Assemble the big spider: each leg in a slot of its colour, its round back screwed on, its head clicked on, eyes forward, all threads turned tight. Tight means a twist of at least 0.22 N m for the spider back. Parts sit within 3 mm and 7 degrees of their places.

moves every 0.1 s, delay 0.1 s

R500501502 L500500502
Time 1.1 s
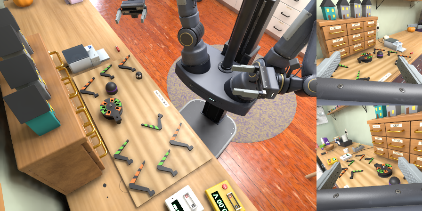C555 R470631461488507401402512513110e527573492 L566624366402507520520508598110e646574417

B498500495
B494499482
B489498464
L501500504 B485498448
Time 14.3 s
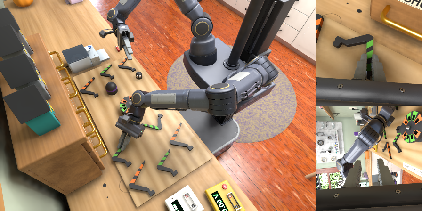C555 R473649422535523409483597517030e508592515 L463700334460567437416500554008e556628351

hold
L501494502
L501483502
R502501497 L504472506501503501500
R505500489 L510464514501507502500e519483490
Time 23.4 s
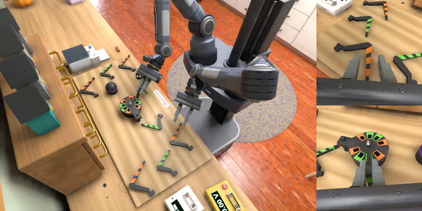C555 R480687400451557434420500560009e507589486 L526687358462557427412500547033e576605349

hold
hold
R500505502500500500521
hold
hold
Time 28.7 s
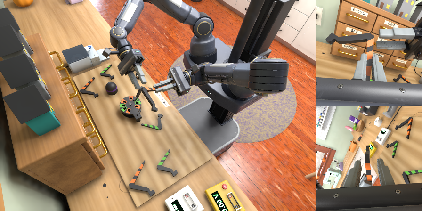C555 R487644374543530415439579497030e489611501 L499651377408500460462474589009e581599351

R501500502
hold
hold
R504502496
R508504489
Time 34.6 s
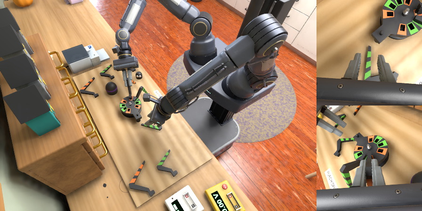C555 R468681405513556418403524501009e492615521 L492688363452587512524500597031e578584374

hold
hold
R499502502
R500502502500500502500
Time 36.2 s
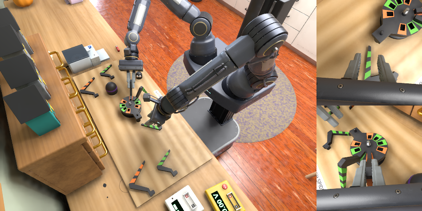C555 R470684405499557418400500501009e494613522 L492688363451587512524500597031e578584374

hold
hold
hold
hold
hold
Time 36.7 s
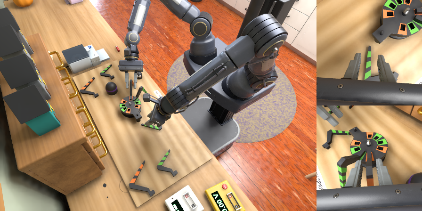C555 R470684405499557418400500501030e493613522 L492688363452587512524500597031e578584374

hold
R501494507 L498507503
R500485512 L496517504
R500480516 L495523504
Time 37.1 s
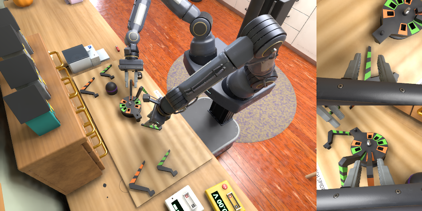C555 R471681407499558418400500501030e496611524 L491691363452587512524500597031e576586373

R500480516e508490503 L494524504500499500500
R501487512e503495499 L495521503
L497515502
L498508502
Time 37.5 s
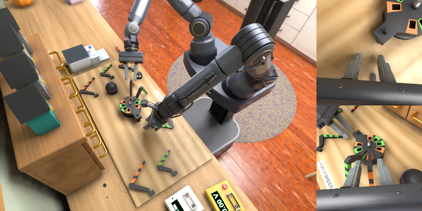C555 R471676411499558418400500501030e500608528 L489700364452587512523500597031e571590371

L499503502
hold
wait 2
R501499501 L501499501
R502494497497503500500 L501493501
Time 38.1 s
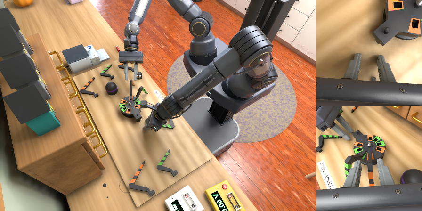C555 R471676411499558418400500501030e500608528 L489701364451587512523500597031e570591371

R504489492494506501500 L501486502
R507483486491509503500 L502477502
R508478482488512503500 L504474501
R509475480487513503500 L508479499
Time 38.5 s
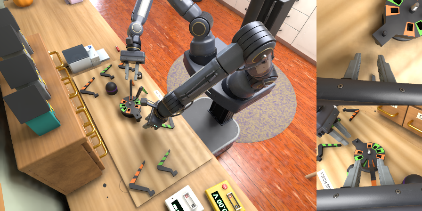C555 R472670406489549414401498512030e500607528 L489694364451587512523500597031e574586374

R509475480487513504500 L511487499
R509475480487512504500 L508495500
R508476481487512503500
R508475481487513503500e485500465 L500500502
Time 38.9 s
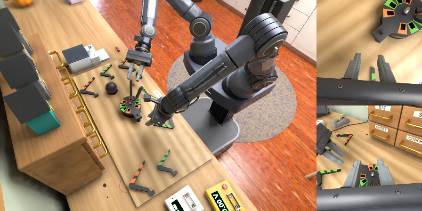C555 R476658395468529410405497533030e497608523 L493689363451587512523500597031e578584374

R508475481487513504500e485500459
R509474481486513504500 L501500502
R508475483487513504500
R507479487489511503500
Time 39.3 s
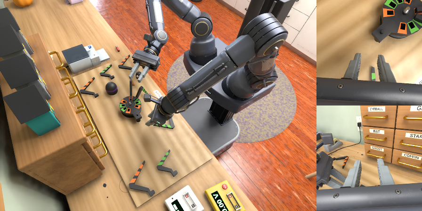C555 R480647387451511414413500550030e492608509 L493689363451587512523500597031e578584375

R506484490492509502500
R503492496495505501500
hold
hold
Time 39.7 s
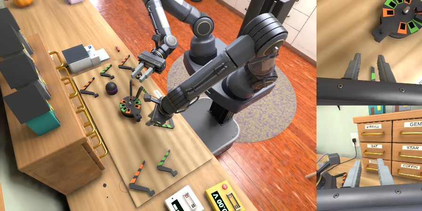C555 R482643383444504417417502556030e490609502 L493689363451587512523500597031e578584375

hold
L513500503500498500500
L526500504500496500500
L534499504500494500500
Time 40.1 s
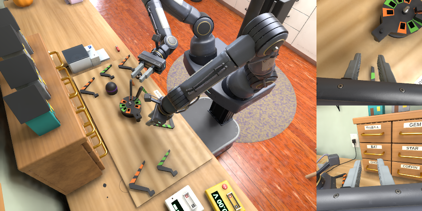C555 R481643383444503417417502556030e490609502 L498689363451587510521500598031e582582375

L531499504500494500500
L520500504
hold
hold
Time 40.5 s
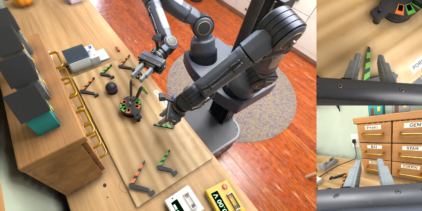C555 R482643383444503417417502556030e490609502 L506688364450586508515500599031e588579375

hold
L498508501
L496518501499499500500
L494524502
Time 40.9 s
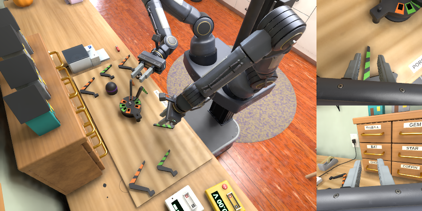C555 R482643383444503417417502556030e490609502 L506691364450587508515500599031e585581374

L494523502500499500500
L496518502
L498513502
L499507502
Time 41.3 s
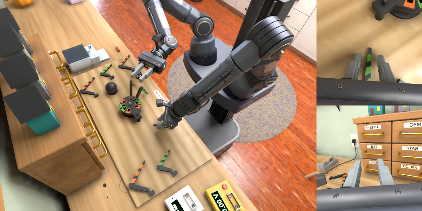C555 R481643383444503417417502556030e490609502 L504699364450587507514500599031e580585370

hold
hold
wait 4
L499499501
hold
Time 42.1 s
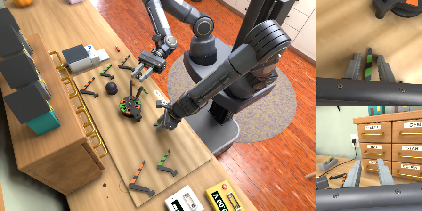C555 R481643383444503417417502556030e490609502 L503700364450587507514500599031e579586370

L500500502
hold
L500500502500500500469
L500500502
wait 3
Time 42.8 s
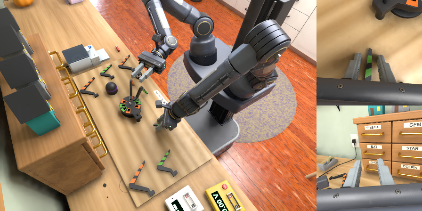C555 R481643383444503417417502556030e490609502 L503700364450586507514500599020e579586370

hold
hold
hold
L500498502
R500500502 L500489502
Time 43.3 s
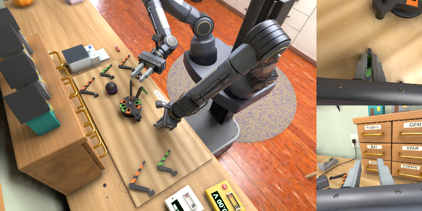C555 R481643383444503417417502556030e490609502 L503700364450587507514500599008e579585370

R500500502500500501500 L500478502501499500500
L495470503507494501500
L490469503514489502500
L486474503519486503500e507505484
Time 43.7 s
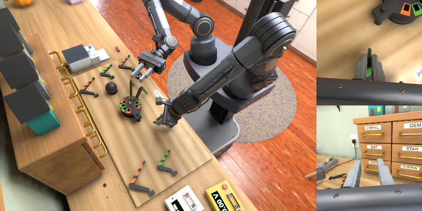C555 R481643383444503417417501556030e490609502 L502691364449585510508493599008e584581374

L484479503521485504500
L485484503521484505500
L485485504521484505500
L485484504522484504500
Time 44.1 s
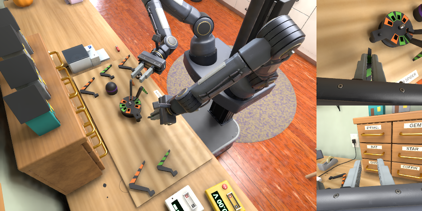C555 R481643383444503417417501556030e490609502 L494682365439576524485460590008e588583368

L484484503522484504500
R500500502 L484485502521484504500
L484485502522483505500
L485484502522484505500
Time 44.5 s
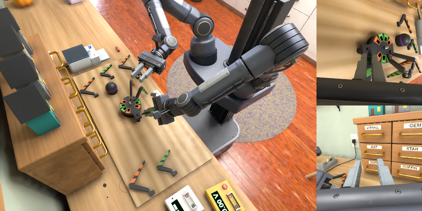C555 R481643383444503417417501556030e490609502 L488675365429563531470433568008e589586363

L485484501522484505500
L484484501521484504500
L484484501521484504500
L485484501522484504500
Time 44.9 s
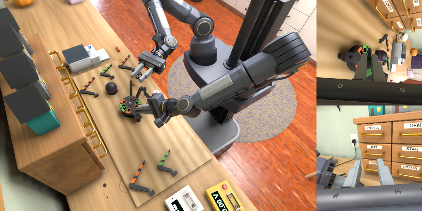C555 R481643383444503417417501556030e490609502 L481668365418549530462415535008e590588358

L485484501522483505500
L485485501522483505500
L485485501522484504500
L485485501522484504500
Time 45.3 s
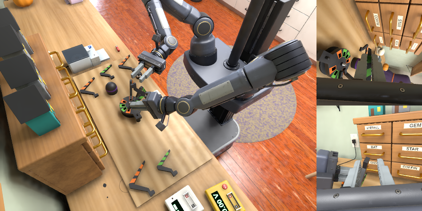C555 R481643383444503417417501556030e490609502 L475662365410536524463407501008e590591355

L486485501521484505500
L489488501518486504500
L491491501513489503500
L495495502507494501500
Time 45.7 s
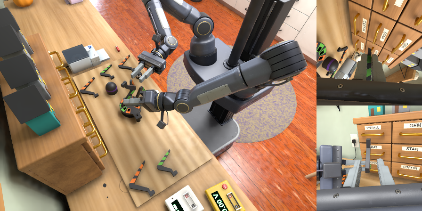C555 R481643383444503417417501556030e490609502 L469656364404526514471410468008e587590357

hold
hold
hold
hold
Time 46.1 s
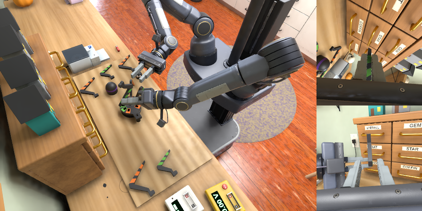C555 R481643383444503417417501556030e490609502 L469655364404525512472411464008e587590358

hold
hold
L501501504
hold
L500501504
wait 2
R495501495
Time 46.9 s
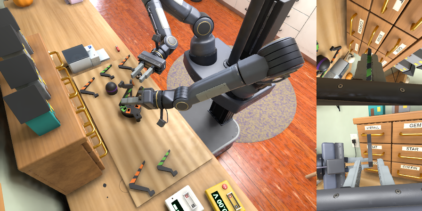C555 R481643383444503417417501556030e490609502 L469655364404525512472411464008e586590358

R490502487499500499500
R485503481499499498500
R484502479499499497500
R486502481 L501501504501500501500
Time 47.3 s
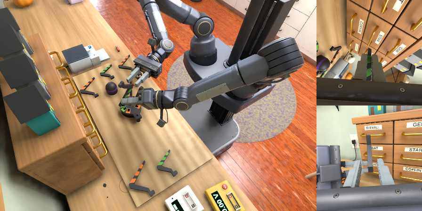C555 R476644375445504417417504555030e487613497 L469655364404525511472411464008e586590358

R490502487
R495501494 L501501503500500500500
hold
hold
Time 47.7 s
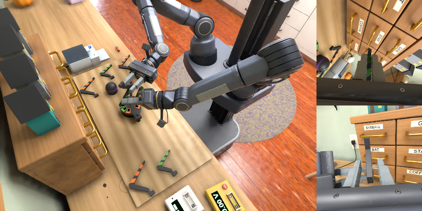C555 R473645371445504417417504555030e486615494 L469656364404525512473411463008e587590358

hold
R500500502500500500470
hold
hold
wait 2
